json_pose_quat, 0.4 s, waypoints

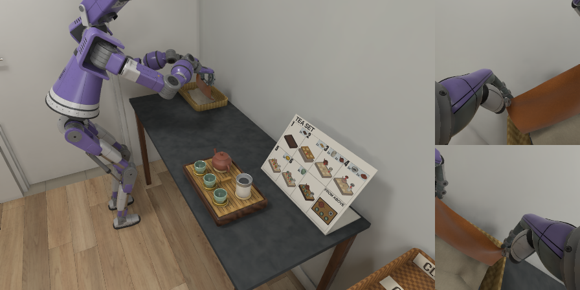R 655 -28 913, 25 1 -97, 97 2 25, 0, tips 14 36 123, 21 47 125, 7 47 122, -13 47 121. L 673 183 905, 46 1 -89, -89 -2 -46, 0, tips 15 -49 120, 23 -57 126, 4 -54 125, -13 -49 122. Base. Camera -65 -1518 1636, 38 72 -59, 89 -45 3
{"right": {"position": [0.655, -0.028, 0.913], "rotation": [0.086, 0.696, 0.707, 0.088], "gripper": 0.000, "thumb": [0.014, 0.036, 0.123], "index": [0.021, 0.047, 0.125], "middle": [0.007, 0.047, 0.122], "ring": [-0.013, 0.047, 0.121]}, "left": {"position": [0.673, 0.183, 0.905], "rotation": [0.168, -0.696, 0.679, -0.164], "gripper": 0.000, "thumb": [0.015, -0.049, 0.120], "index": [0.023, -0.057, 0.126], "middle": [0.004, -0.054, 0.125], "ring": [-0.013, -0.049, 0.122]}, "base": [0.000, 0.000, 0.000]}

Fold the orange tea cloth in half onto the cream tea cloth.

{"right": {"rotation": [0.086, 0.693, 0.710, 0.089], "thumb": [0.020, 0.074, 0.102], "index": [0.018, 0.023, 0.111], "middle": [0.005, 0.041, 0.119], "ring": [-0.013, 0.048, 0.121]}, "left": {"position": [0.668, 0.183, 0.903], "rotation": [0.167, -0.695, 0.680, -0.164], "thumb": [0.020, -0.078, 0.102], "index": [0.019, -0.030, 0.112], "middle": [0.005, -0.043, 0.119]}}
